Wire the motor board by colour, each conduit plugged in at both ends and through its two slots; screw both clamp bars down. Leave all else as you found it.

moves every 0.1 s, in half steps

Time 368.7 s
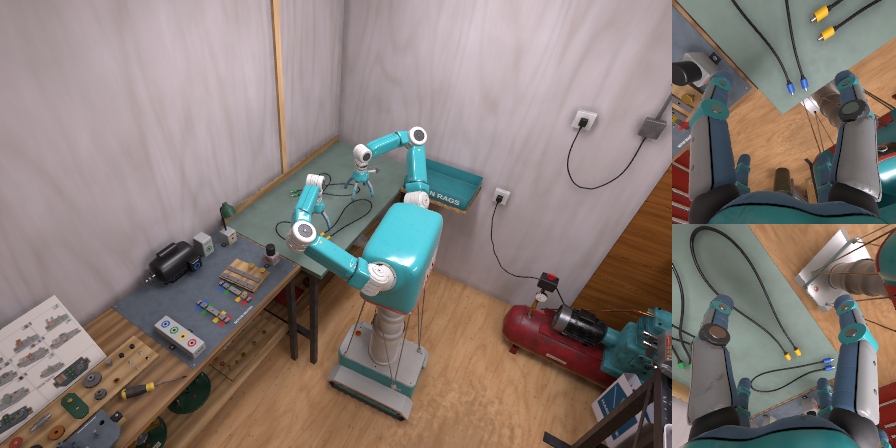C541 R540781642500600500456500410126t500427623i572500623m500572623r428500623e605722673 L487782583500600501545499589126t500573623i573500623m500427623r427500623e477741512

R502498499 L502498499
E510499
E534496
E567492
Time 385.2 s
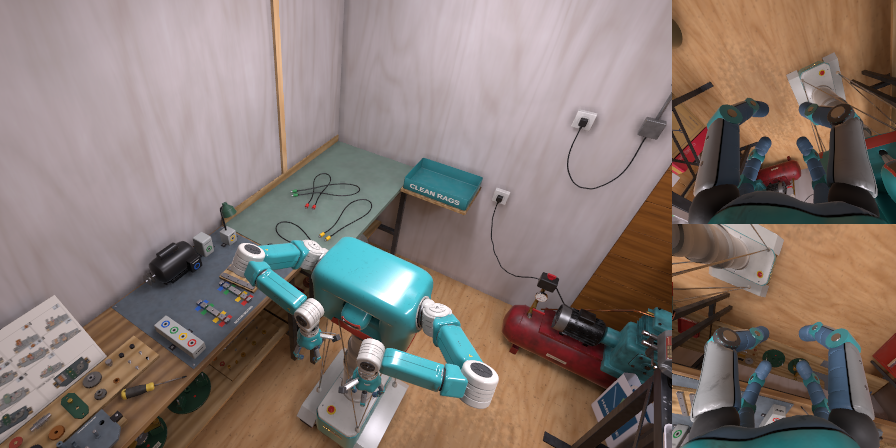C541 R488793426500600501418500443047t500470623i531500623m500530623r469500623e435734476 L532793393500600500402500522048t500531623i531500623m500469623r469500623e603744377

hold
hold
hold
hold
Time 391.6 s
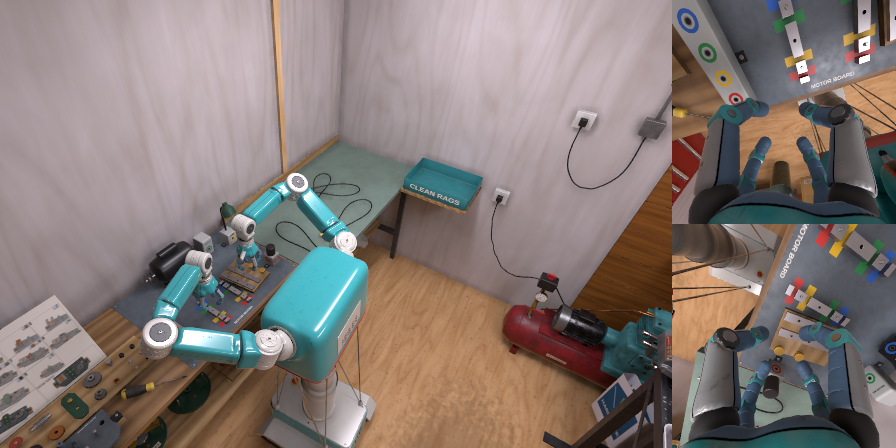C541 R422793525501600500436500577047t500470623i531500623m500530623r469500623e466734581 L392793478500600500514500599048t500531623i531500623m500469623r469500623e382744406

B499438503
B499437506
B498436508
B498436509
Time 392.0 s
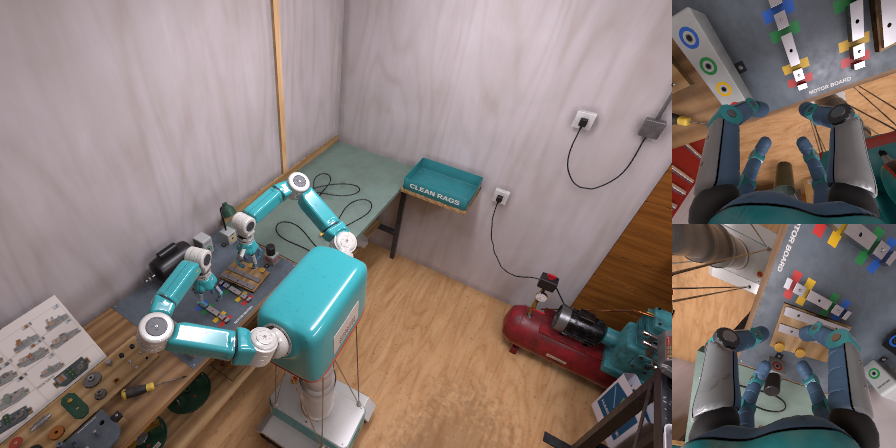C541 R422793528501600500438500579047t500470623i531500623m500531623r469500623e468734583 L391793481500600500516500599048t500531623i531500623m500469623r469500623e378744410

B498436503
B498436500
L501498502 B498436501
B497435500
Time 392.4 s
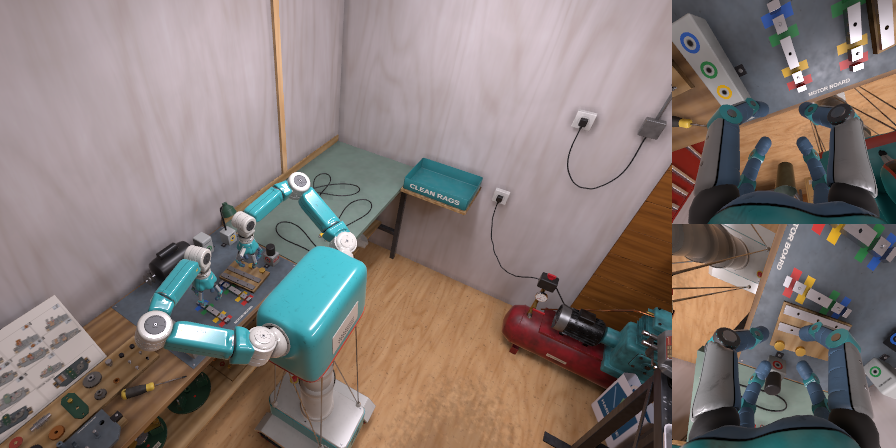C541 R422793529501600500439500579047t500470623i531500623m500530623r469500623e468734584 L390793483500600500518500598048t500531623i531500623m500469623r469500623e377744412

B497435498
hold
B497436492
hold
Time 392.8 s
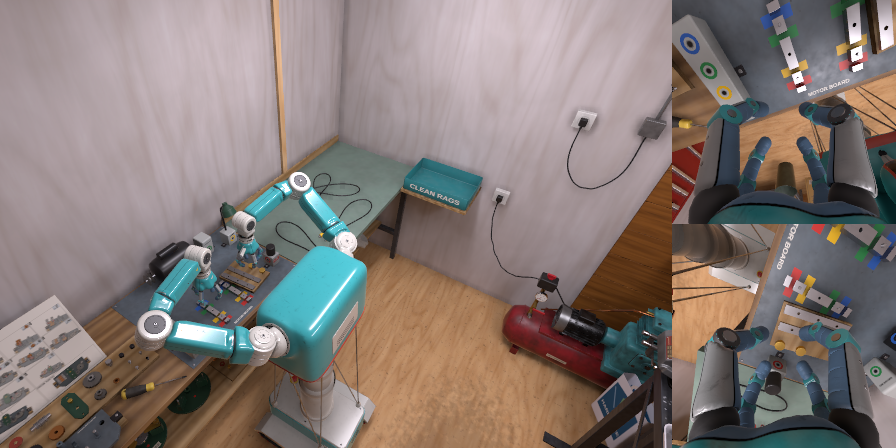C541 R422793529501600500440500580047t500470623i531500623m500530623r469500623e469734583 L390793483500600500518500598048t500531623i531500623m500469623r469500623e376744412

hold
hold
hold
hold
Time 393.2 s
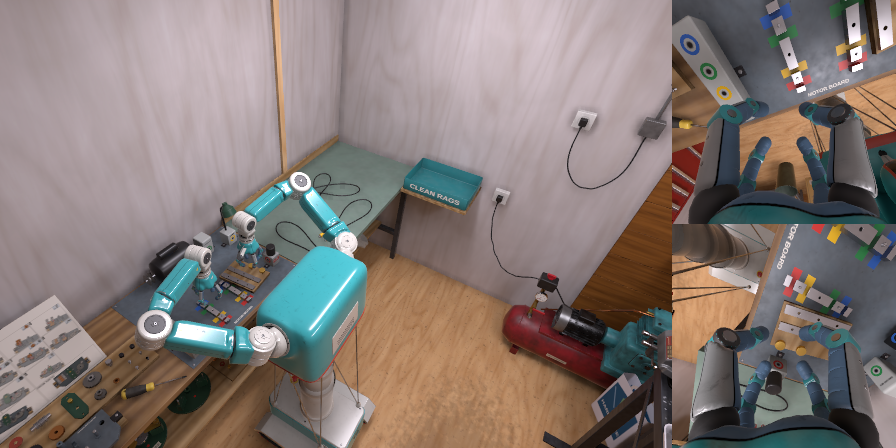C541 R422793529501600500440500580047t500470623i531500623m500531623r469500623e469734584 L390793483500600500518500598048t500531623i531500623m500469623r469500623e376744413

B500500500
hold
hold
hold
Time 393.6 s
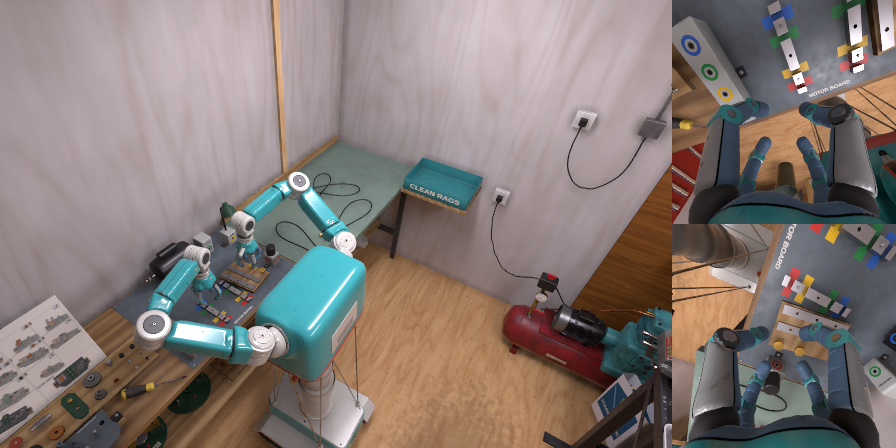C541 R421793530501600500440500580047t500470623i531500623m500531623r469500623e468734584 L390793484500600500518500598048t500531623i531500623m500469623r469500623e376744413

hold
hold
hold
hold
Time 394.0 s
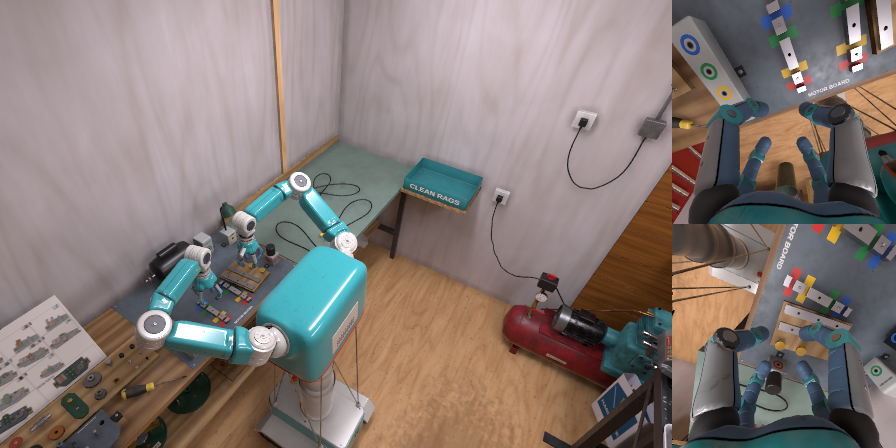C541 R422793529501600500440500580047t500470623i531500623m500530623r469500623e469734584 L390793483500600500518500598048t500531623i531500623m500469623r469500623e376744413

hold
hold
hold
hold
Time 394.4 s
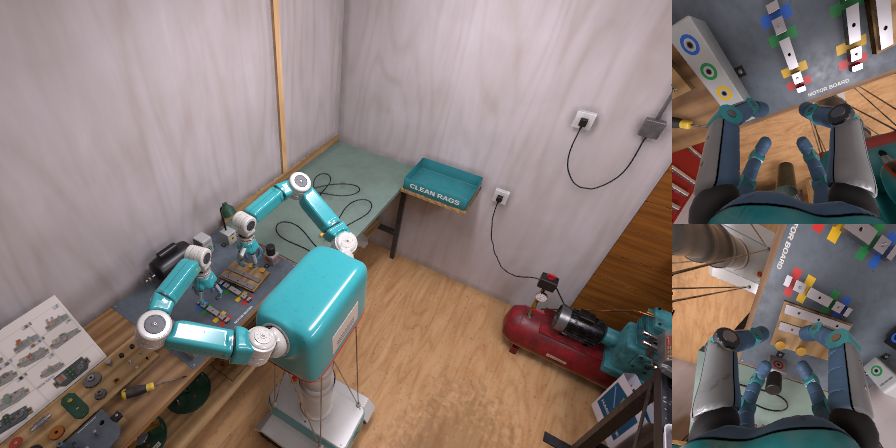C541 R422793529501600500440500580047t500470623i531500623m500530623r469500623e469734584 L390793483500600500518500598048t500531623i531500623m500469623r469500623e376744413

hold
hold
hold
hold
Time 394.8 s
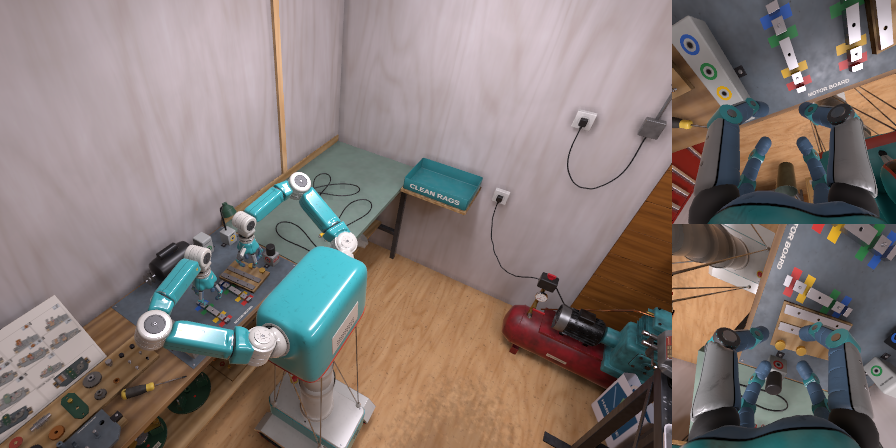C541 R422793529501600500440500580047t500470623i531500623m500531623r469500623e469734584 L390793483500600500518500598048t500531623i531500623m500469623r469500623e376744413

hold
hold
hold
hold
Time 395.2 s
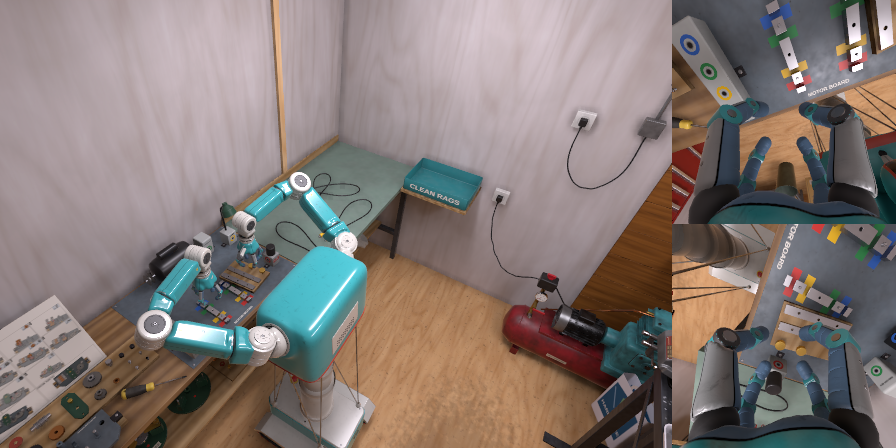C541 R422793529501600500440500580047t500470623i531500623m500530623r469500623e469734584 L390793483500600500518500598048t500531623i531500623m500469623r469500623e376744413

R495516524500514500500
R487534548500528500500
R485542558500532500500
R484540556498532501500
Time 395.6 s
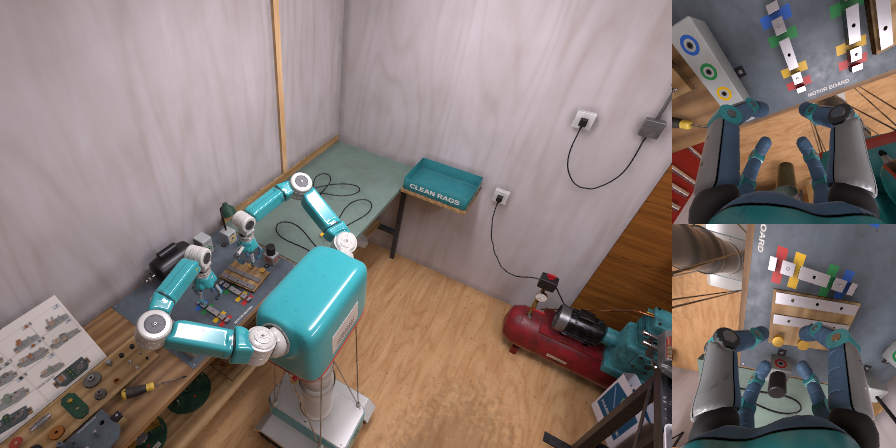C541 R419801539501600500456500590047t500470623i531500623m500531623r469500623e471738588 L390793484500600500518500598048t500531623i531500623m500469623r469500623e376744413

R485540553499530503500
R487542552501528502500
R490542546500524500500
R490544538500518500500
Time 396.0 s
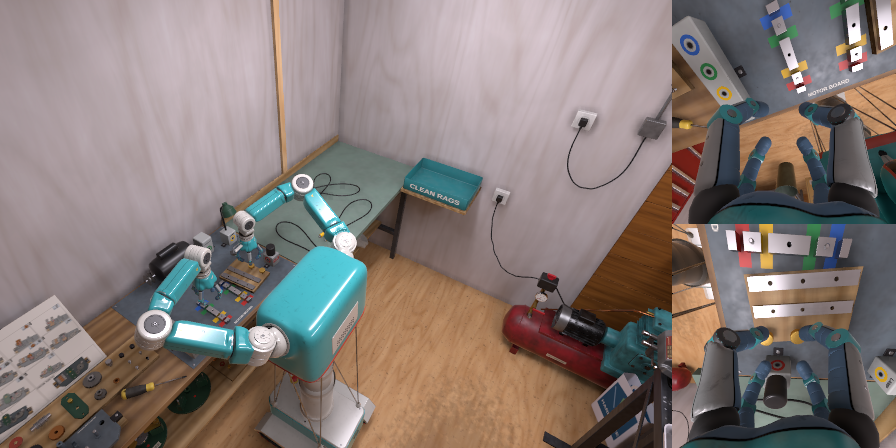C541 R417809549500600500474500596047t500470623i531500623m500531623r469500623e473743593 L390793483500600500518500598048t500531623i531500623m500469623r469500623e376744413

R492544533501512502500
R492544526501506502500
R496544521e498520508
R498542515e496518505
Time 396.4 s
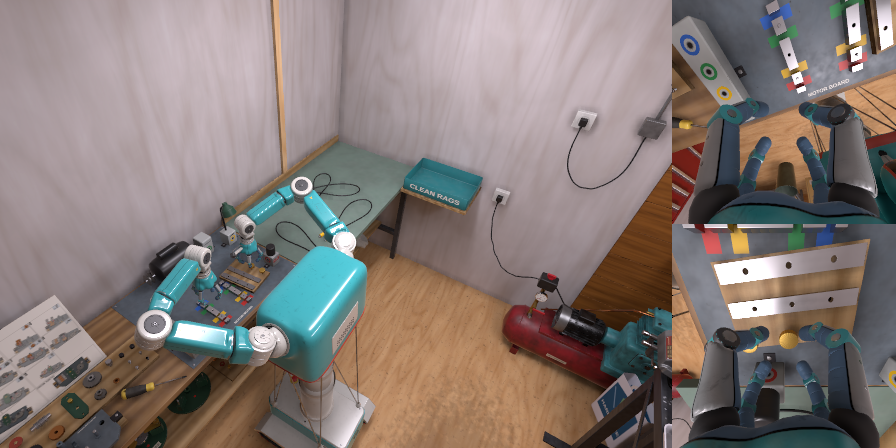C541 R415821556500600500479500598047t500470623i531500623m500531623r469500623e472748596 L390793483500600500518500598048t500531623i531500623m500469623r469500623e376744413

R499526510
R499508503
hold
hold
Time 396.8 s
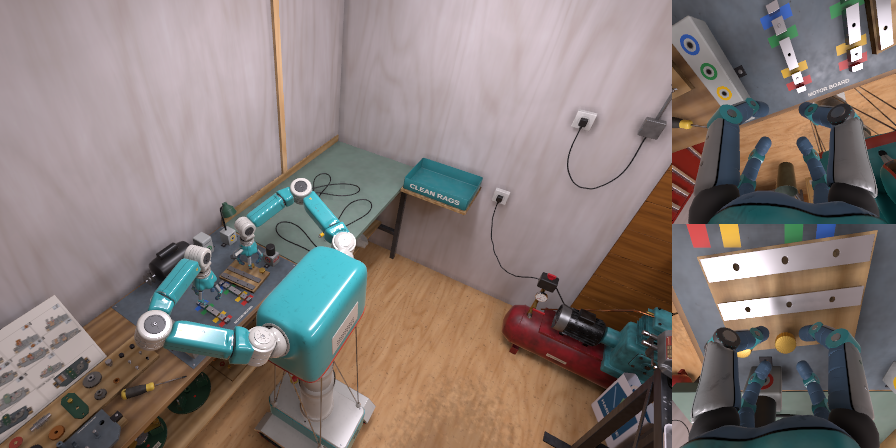C541 R414824557500600500479500598047t500470623i531500623m500531623r469500623e472750596 L390793483500600500518500598048t500531623i531500623m500469623r469500623e376744413

hold
R500514504
R499528505t500504500i496500500m500496500r504500500
R498530504t500512500i488500500m500488500r512500500
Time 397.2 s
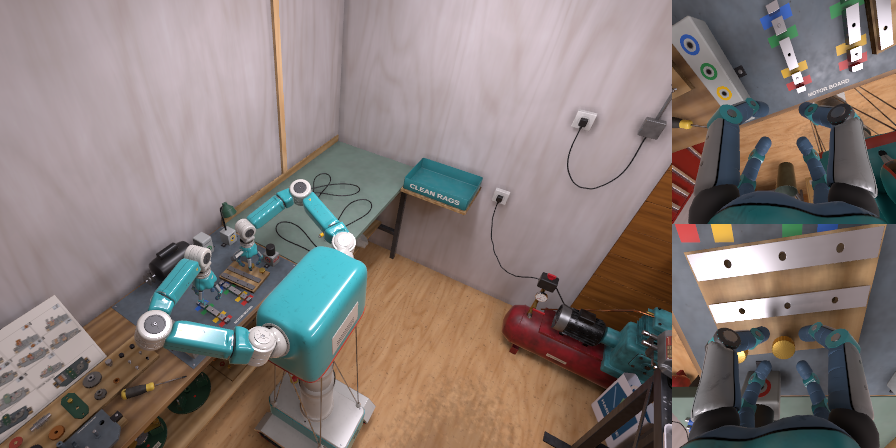C541 R414827558500600500479500598046t500470623i530500623m500530623r470500623e471752597 L390793483500600500518500598048t500531623i531500623m500469623r469500623e376744413

R501522502
R502510499t500507500i493500500m500493500r507500500
R502502499t500505498i493500497m500493497r508500497
Rt500508496i487500494m500487494r513500494
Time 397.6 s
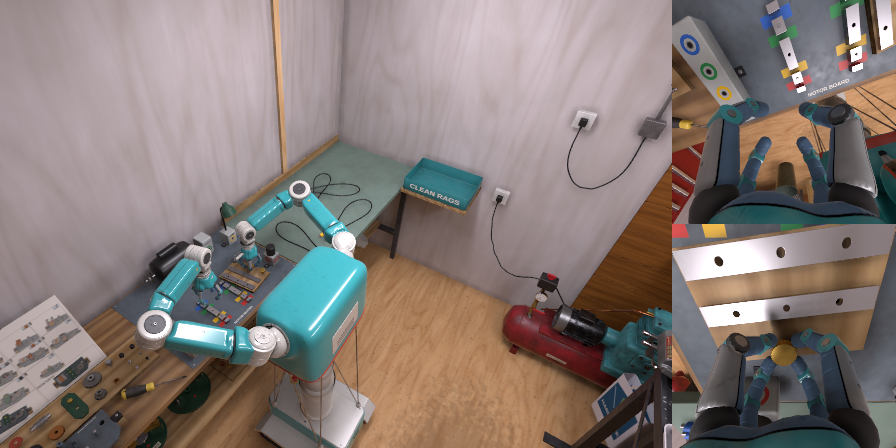C541 R414831558500600500479500598025t500481623i519500622m500520623r480500623e471754597 L390793483500600500518500598048t500531623i531500623m500469623r469500623e376744413

Rt500511495i484500492m500483492r517500492
Rt500508497i489500496m500487495r513500495
Rt500507497m500488495
Ri491500496
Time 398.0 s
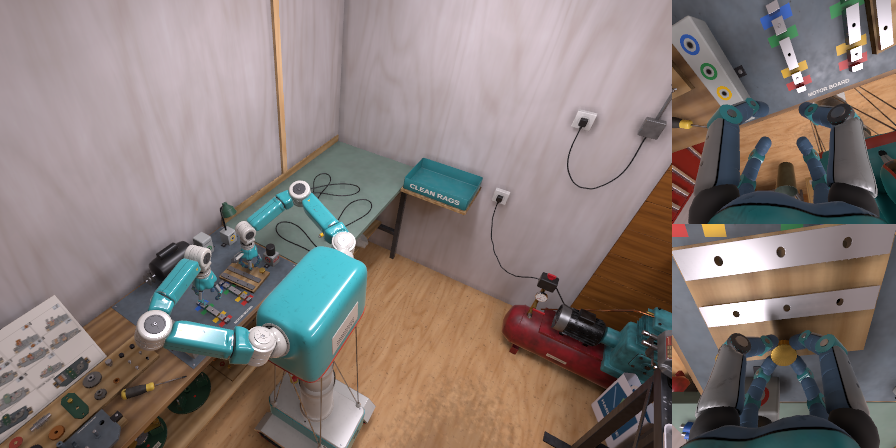C541 R414831558500600500479500598022t500483622i517500622m500519622r481500623e471754597 L390793483500600500518500598048t500531623i531500623m500469623r469500623e376744413

Rr513500494
hold
R501486497
R501476497
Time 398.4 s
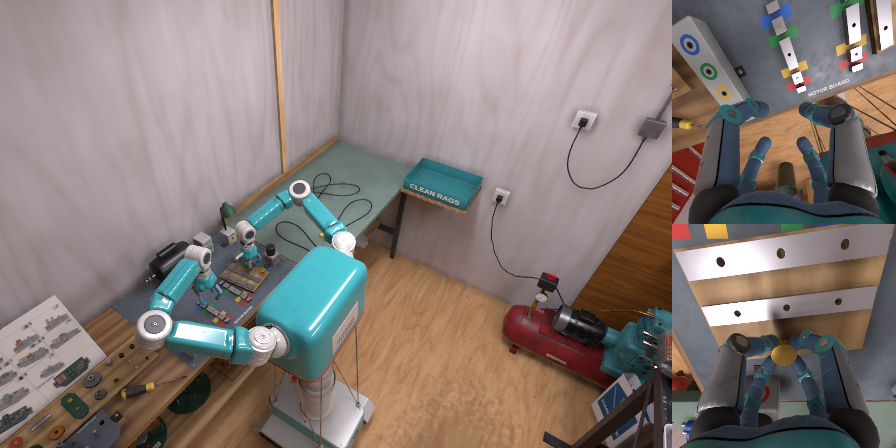C541 R414829558500600500479500598023t500483622i517500622m500519622r481500622e471754597 L390793483500600500518500598048t500531623i531500623m500469623r469500623e376745413

R501468497
R498466497
R488476484t500508496i488500494m499486493r515500493
R476488468t500510495i487500493m499484492r517500492
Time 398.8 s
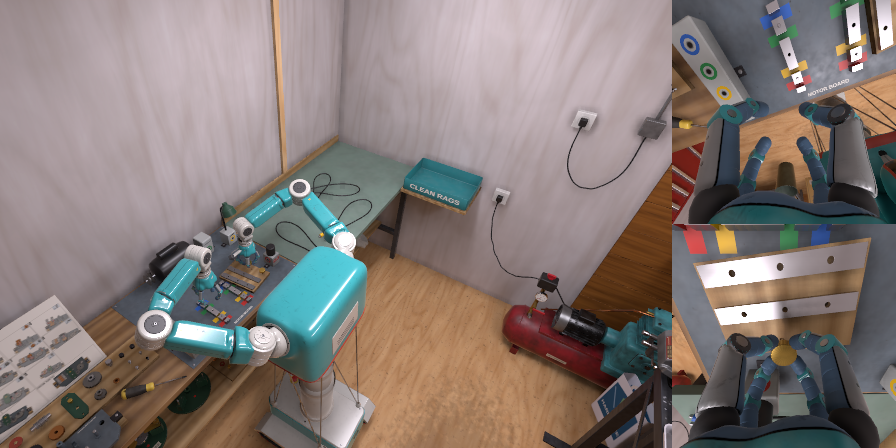C541 R412824555500600500479500598022t500483622i517500622m500519622r481500622e470751595 L390793483500600500518500598048t500531623i531500623m500469623r469500623e376744413

R471498459t500511494i485500492m499482491r518500490e464498468
R472500461m499482491
R483498475m499482491
R494498490t500510495m499482491r518500491
